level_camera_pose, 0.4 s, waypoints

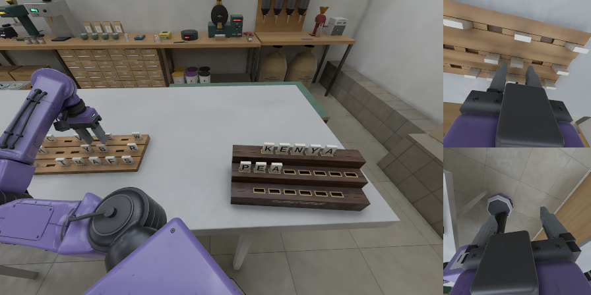R 636 167 -180, 0 100 0, 58 0 -82, 94. L -462 419 446, 0 100 0, 100 0 4, 42. Base. Head 45 46. Camera 1553, 0 72 69, 100 0 0
R659542205500600500558500418094 L384605361500600500600500504042 B500500500 E500500

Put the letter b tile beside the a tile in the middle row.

L384613362 E499500
